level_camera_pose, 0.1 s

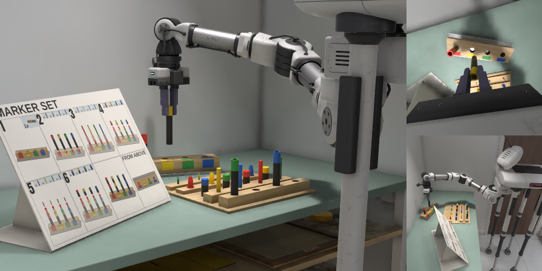R -93 248 1854, 1 100 -2, 76 1 65, 17. Base. Camera 429, 0 17 99, 100 -1 0
R477562713501600498576501565017 B500500500

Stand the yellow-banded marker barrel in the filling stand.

R474568716500600498576501565000
